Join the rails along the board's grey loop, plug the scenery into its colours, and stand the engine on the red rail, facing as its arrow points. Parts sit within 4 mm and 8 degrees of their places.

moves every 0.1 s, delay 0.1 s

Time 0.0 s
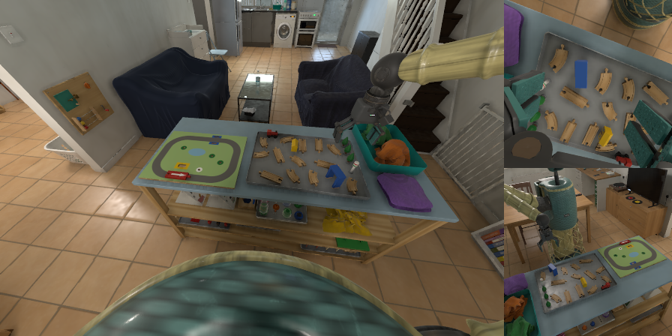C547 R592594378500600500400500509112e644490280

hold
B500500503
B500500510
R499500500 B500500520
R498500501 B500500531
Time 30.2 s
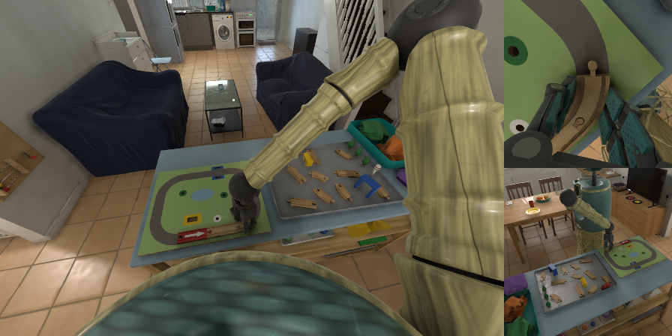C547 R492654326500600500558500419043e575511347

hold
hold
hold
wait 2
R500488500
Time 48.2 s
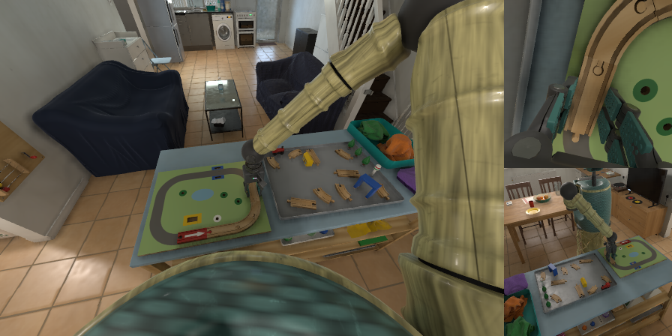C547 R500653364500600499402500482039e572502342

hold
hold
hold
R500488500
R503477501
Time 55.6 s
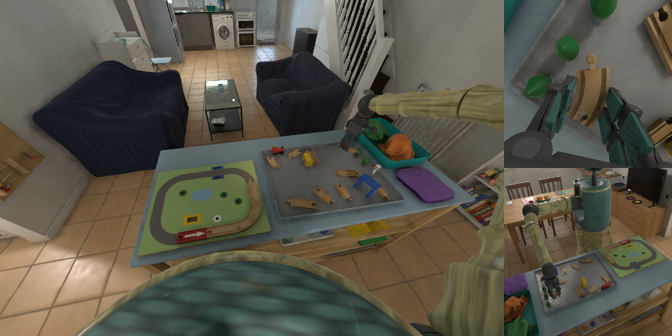C547 R628641431500600500417500444043e643535321

R469479490500481499500e500487494
R465492488499477500500
R464499488500476500500
R464501488500477500500
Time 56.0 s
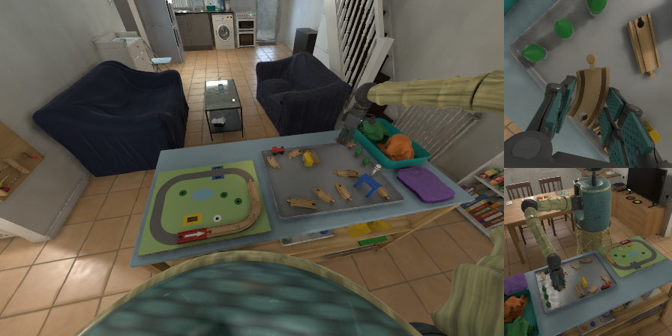C547 R616631427501600500435501424043e643529318

R463502487500477501500
R463502488500476501500e499501502
R464503488500476500500e498502503
R464503487500476500500e496500504
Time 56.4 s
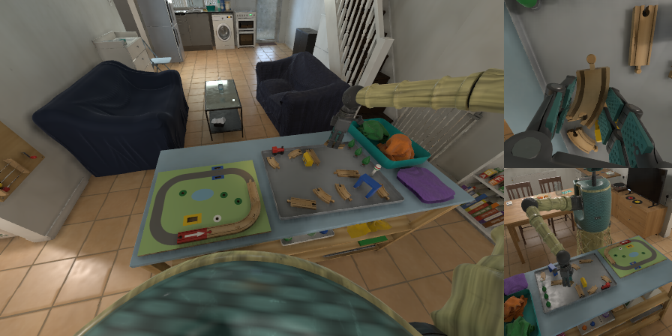C547 R601632422501600500465501406043e642527319

R464503487500476500500e495500505
R463502487500477501500e495501506
R464502488499477501500e494501507
R465503488499476500500e492500508
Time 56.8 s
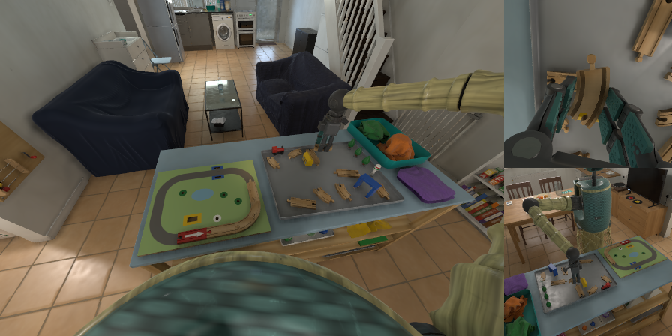C547 R585633416501600501501501400043e640527320

R464503487500476500500e492501508
R464502487500477500500e492501508
R464502488500477500500
R463503488500476500500
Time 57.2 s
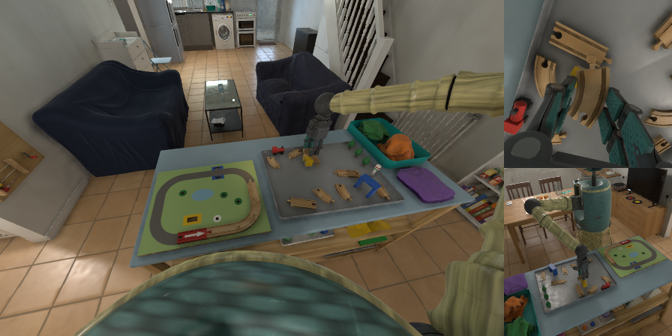C547 R572634411501600500531500405043e636527324

R463503487500476500500
R464503487500477501500e490504510
R464502488500477501500e489505511
R465503488500477500500e487504512
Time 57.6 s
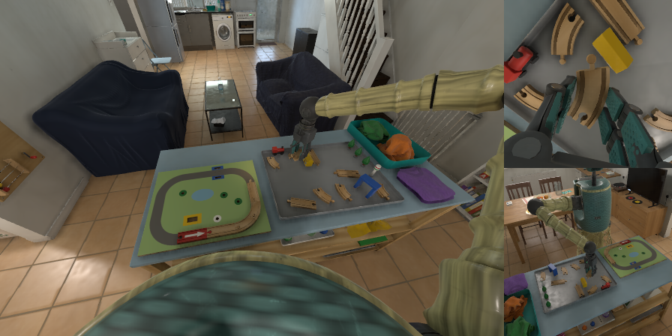C547 R554636406500600500566500425043e631527329

R464502488500476500500
R464503487500476500500
R464503487500476500500
R464503488499477500500e484505513
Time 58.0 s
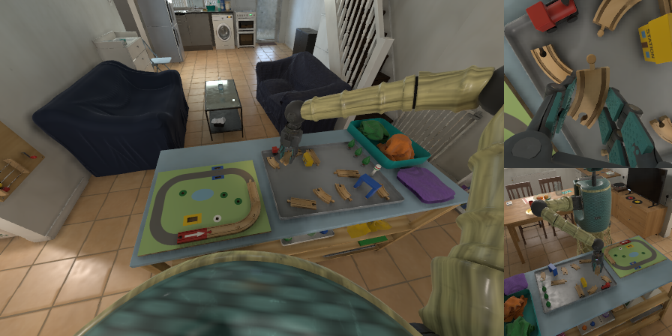C547 R539637400501600500588500453043e625528334

R464503488499477501500
R464503488500477501500
R464503487500476500500
R464503487500476500500e479505514
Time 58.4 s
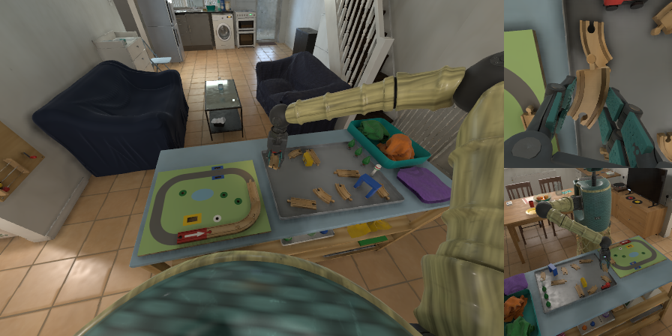C547 R523638395500600500599500486043e616529339

R464504488500477500500e481507513
R465505488500477500500e479507513
R466505488500477500500e478506513
R468507488500479500500e479506512
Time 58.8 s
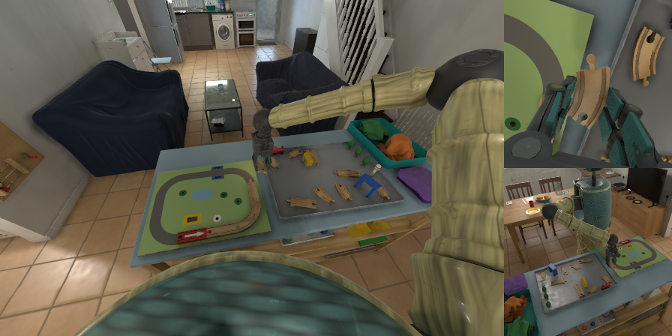C547 R508640390501600500598499521043e607531345

R473509491500483501500e482507510
R478511493500486501500e484509509
R486512495500490500500e489508507
R492512497500494500500e493507505
